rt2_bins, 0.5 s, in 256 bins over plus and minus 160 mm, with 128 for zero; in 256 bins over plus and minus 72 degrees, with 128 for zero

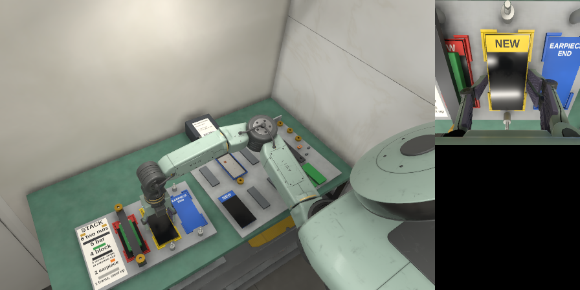R 616 318 36, 0 0 -100, -4 -100 0, 76. Base. Camera 62 479 1021, 56 -39 -73, -53 -84 4

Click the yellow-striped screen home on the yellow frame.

0 128 128 133 128 128 128 93 128 128 128
